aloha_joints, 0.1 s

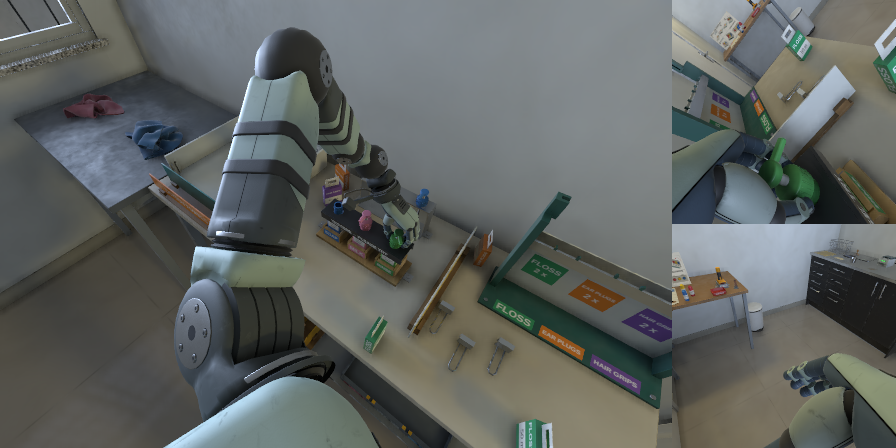R joints 167 7 18 92 83 -34 83, 469 -372 1324, 64 -26 -73, -57 -79 -21, 81, tips 13 -10 103, 18 89 104, 3 90 105, -11 90 102. L joints 135 40 -19 98 -28 -34 -93, 442 356 948, 0 1 -100, -39 92 1, 23, tips 14 -23 104, 18 -62 105, 3 -56 106, -10 -54 102. Torso joints 787. Base. Head 58 50. Camera 94 67 1516, 34 54 -77, 85 -53 0
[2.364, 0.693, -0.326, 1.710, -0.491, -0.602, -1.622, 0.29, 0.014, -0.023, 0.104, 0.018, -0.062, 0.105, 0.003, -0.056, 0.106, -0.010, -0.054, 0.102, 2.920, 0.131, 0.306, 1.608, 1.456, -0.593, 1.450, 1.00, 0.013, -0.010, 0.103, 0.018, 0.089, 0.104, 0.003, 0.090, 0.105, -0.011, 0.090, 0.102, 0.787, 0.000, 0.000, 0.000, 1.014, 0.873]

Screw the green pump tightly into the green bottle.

[2.191, 0.624, -0.259, 1.467, -0.625, -0.968, -1.854, 0.10, 0.013, -0.042, 0.098, 0.018, -0.055, 0.104, 0.004, -0.044, 0.101, -0.010, -0.054, 0.102, 2.922, 0.131, 0.307, 1.609, 1.457, -0.593, 1.450, 1.00, 0.013, -0.010, 0.103, 0.018, 0.089, 0.104, 0.003, 0.090, 0.105, -0.011, 0.090, 0.102, 0.787, 0.000, 0.000, 0.000, 1.013, 0.873]
